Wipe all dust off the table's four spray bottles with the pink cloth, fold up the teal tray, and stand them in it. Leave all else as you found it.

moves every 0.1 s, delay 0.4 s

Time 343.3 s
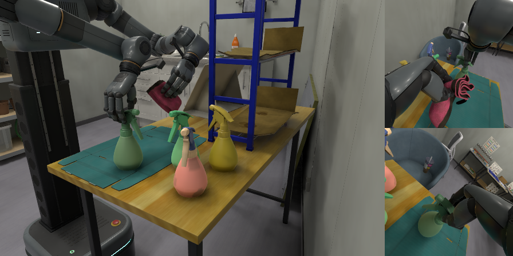C519 R447559443500600500454500411011t517530623i525558624m506556625r487555621e387480422 L473547480437577488482500598006t511473623i524453624m506449626r488455619e454514586

Rt500499500i500502500m500502500r500502500
Rt500499500i500503500m500503500r500503500
Rt500498500i500503500m500503500r500503500
Rt500493500i501508500m500511500r499508499
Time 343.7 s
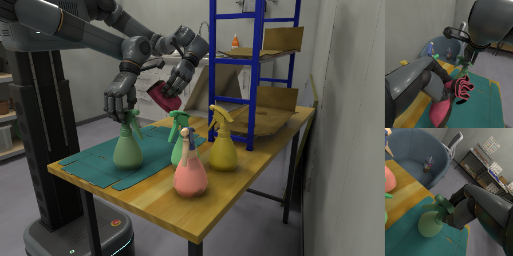C519 R447559443500600500454500411013t517528624i525559625m506557625r487556622e387480422 L473547480437577488482500598006t511473623i523453624m506449626r488455619e454514586

Rt500490500i501513500m500514500r499513499
Rt500493500m500513500
Rr499510500
hold
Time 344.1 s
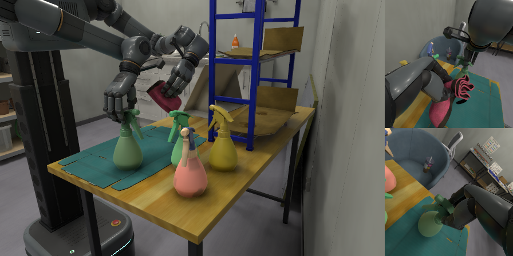C519 R447559443500600500454500411019t517526624i525562625m506561625r486559622e387480422 L473547480437577488482500598006t511473623i524453624m506449626r488455619e454514586

hold
hold
hold
R500498500t500501500
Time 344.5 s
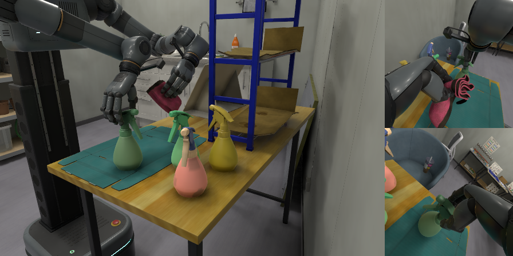C519 R447559443500600500454500411039t517519624i526574625m506574625r485572621e387480422 L473547480437577488482500598006t511473623i523453624m506449626r488455619e454514586

R500494500
R500486500
R500478500e500485497
R500473500e502473498
R500470500e504465500
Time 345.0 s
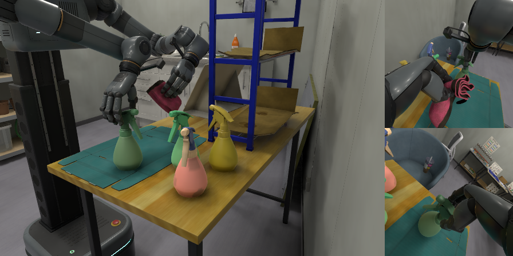C519 R447558443500600500454500411040t517518624i526575625m506575625r485575621e387480422 L473547480437577488482500598006t511473623i524453624m506449626r488455619e454514586

R500477500e503470502 Le500499500
R500489500
R500498500
hold
